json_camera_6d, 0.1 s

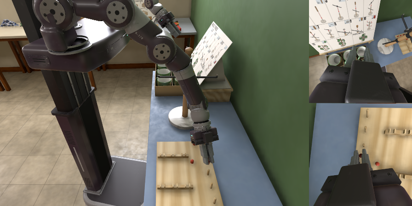R 210 222 760, 19 98 2, -97 19 -17, 12. L 129 -394 1113, 65 74 13, -46 53 -72, 26. Base. Camera 686, -4 -81 -58
{"right": {"position": [0.210, 0.222, 0.760], "rotation": [0.170, -0.015, -0.985, -0.968, 0.186, -0.170], "gripper": 0.012}, "left": {"position": [0.129, -0.394, 1.113], "rotation": [0.601, -0.410, -0.686, -0.458, 0.526, -0.716], "gripper": 0.026}, "base": [0.000, 0.000, 0.000]}

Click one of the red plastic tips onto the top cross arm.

{"right": {"position": [0.185, 0.190, 0.733], "rotation": [0.267, 0.108, -0.958, -0.946, 0.216, -0.240], "gripper": 0.000}, "left": {"position": [0.129, -0.395, 1.113], "rotation": [0.601, -0.410, -0.686, -0.458, 0.527, -0.716], "gripper": 0.026}, "base": [0.000, 0.000, 0.000]}
